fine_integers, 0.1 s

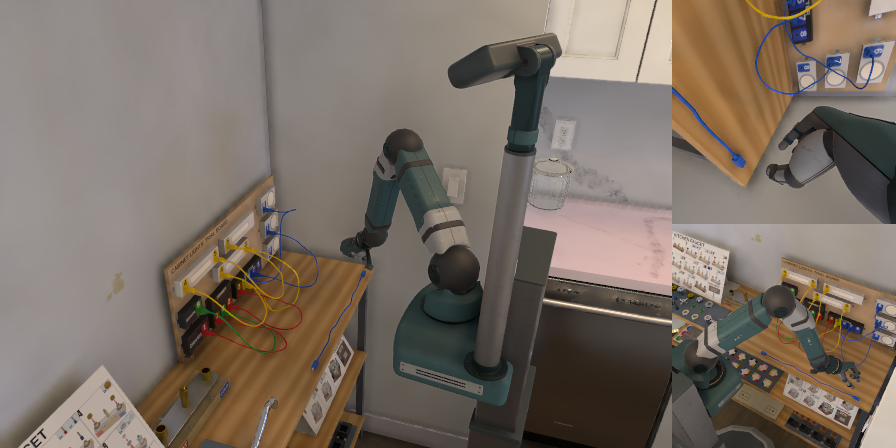R 465 -415 940, -5 -64 -76, 100 -4 -4, 15, tips 15 26 124, 16 68 125, 6 43 74. Camera -151 1131 1940, 36 -81 -47, -91 -41 0
46501,-41523,94000,18501,18100,-7158,1488,1530,2583,12388,1550,6815,12529,625,4326,7375

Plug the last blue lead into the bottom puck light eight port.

45036,-44209,91174,19538,16971,-6770,1465,1605,2537,12381,1479,6858,12522,658,4373,7337
